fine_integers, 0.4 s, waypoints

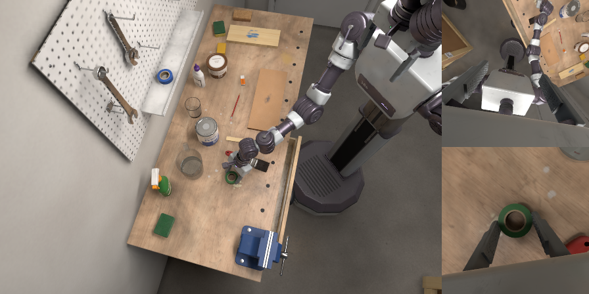R 665 -122 897, 42 7 -90, 14 -99 0, 61. L 309 21 1666, 0 0 -100, 0 -100 0, 104. Camera 840 261 2277, -14 -36 -92, -87 50 -7
66479,-12245,89691,-30230,-2166,-6795,6144,30888,2115,166631,31410,3,-37,10400

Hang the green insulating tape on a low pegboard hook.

66393,-12272,89870,-30298,-2193,-6837,5136,30883,2106,166630,31412,3,-21,10400
